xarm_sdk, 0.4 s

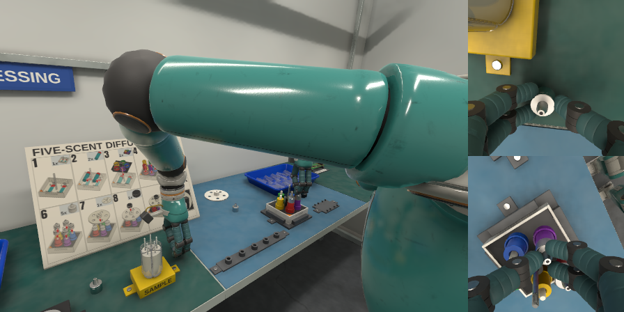R 424 -129 103, -6 4 -100, -88 48 7, 2, tips 0 -11 144, 12 7 144, -12 9 145. L 490 299 21, -5 -1 -100, 100 4 -5, 13, tips 0 15 144, 12 -15 146, -12 -16 146. Base. Camera 2 522 436, 74 -61 -28, -63 -78 5
right.set_servo_cartesian([423.5, -129.3, 103.3, 176.2, 0.4, -118.6])
right.set_gripper_position(14)
right.move_thumb(0.0, -11.2, 144.4)
right.move_index(11.5, 7.4, 144.3)
right.move_middle(-11.5, 8.6, 144.6)
left.set_servo_cartesian([489.9, 298.9, 21.4, -176.9, 0.4, 92.1])
left.set_gripper_position(90)
left.move_thumb(0.0, 14.9, 144.2)
left.move_index(11.5, -15.1, 145.9)
left.move_middle(-11.5, -16.0, 145.7)
base.move(0.0, 0.0, 0.0)

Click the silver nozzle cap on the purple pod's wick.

right.set_servo_cartesian([424.0, -130.7, 93.5, 176.1, 0.1, -118.7])
right.set_gripper_position(0)
right.move_thumb(0.0, -0.2, 139.6)
right.move_index(11.5, 1.5, 142.8)
right.move_middle(-11.5, 1.4, 142.5)
left.set_servo_cartesian([491.2, 298.5, 20.7, -176.5, 0.3, 92.1])
left.set_gripper_position(0)
left.move_thumb(0.0, 4.9, 140.2)
left.move_index(11.5, -6.7, 143.0)
left.move_middle(-11.5, -7.6, 142.8)
